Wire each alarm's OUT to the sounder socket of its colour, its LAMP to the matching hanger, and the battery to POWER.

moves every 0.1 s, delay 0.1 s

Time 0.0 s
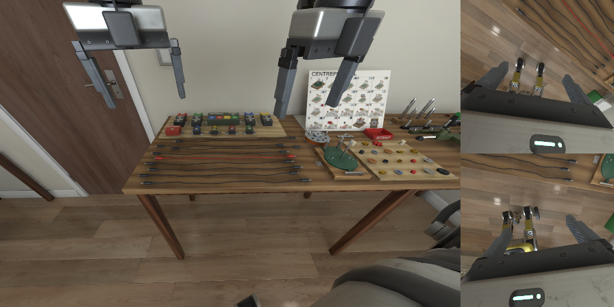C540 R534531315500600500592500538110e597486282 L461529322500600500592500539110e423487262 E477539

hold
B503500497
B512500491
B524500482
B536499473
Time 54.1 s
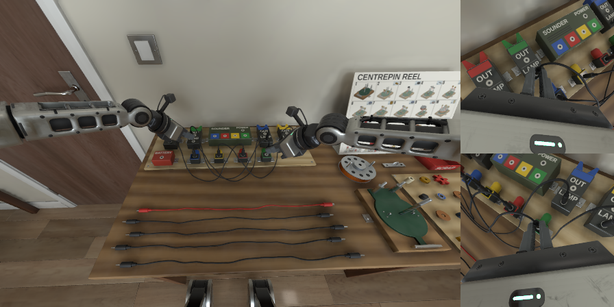C547 R535601347452576544569501573010e612536278 L462600365544577546572500431010e393534287 E500547

R500507499499500499500 L500507500
R500508499 L499508500499500501500
R501511499498500498500 L499512500498500502500
R501515499497500498500e495499506 L499515499497500503500
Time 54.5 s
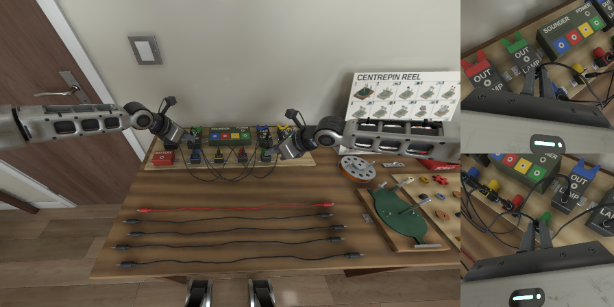C547 R535603347453576544569500573010e612537279 L462602365545576547572500431010e394535288 E500547

R501516499496500497500e494499507 L499516499497500503500
R501518499 L499519499496500503500
R501518498496500497500 L498520499496500503500
R502518498 L498518499496500503500
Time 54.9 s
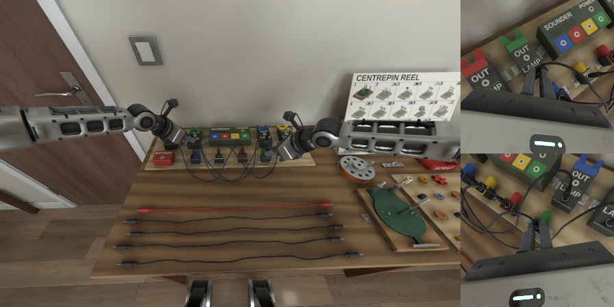C547 R535606348454577544569500573010e611537281 L462605366543578546572501431010e395536290 E500547

R502519498 L498519499
hold
R501517499496500497500 L498517499496500502500
R501513499497500498500 L499513499498500501500
R501508499498500499500 L499509499499500500500
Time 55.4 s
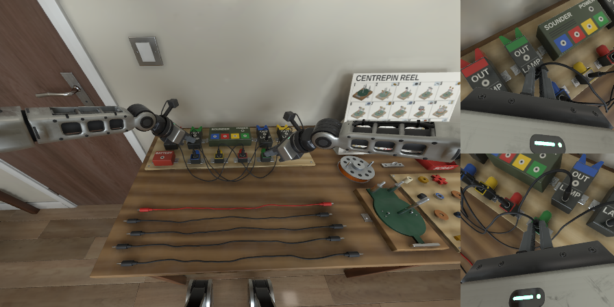C547 R535605348453577544569500573010e611537281 L462605366543578546572500431010e395537290 E500547

R501504499499500500500 L499505500499500500500
R500502500 L499502500499500500500
R500501500499500500500
hold
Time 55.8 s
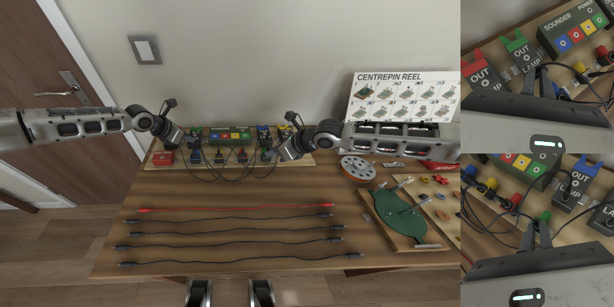C547 R535605347453576544569500573010e612537279 L462604365545577546572500431010e394537288 E500547

hold
R500501500500500500510 L500502500500500501510
R500501500500500500508 L500502500500500501508
R500501500 L500501500
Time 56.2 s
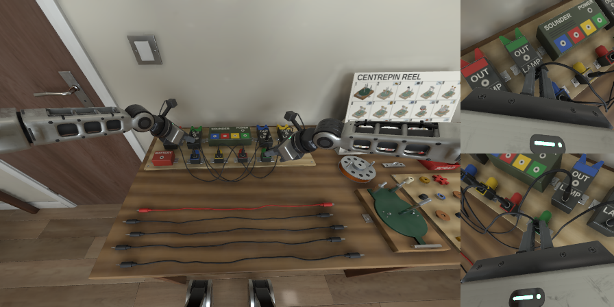C547 R535605347453576544569501573021e612537279 L462605365544577546572500431019e394537288 E500547

hold
R502497498 L499496498
R505488495 L495488495
R508477492499499498500 L492478491499500502500
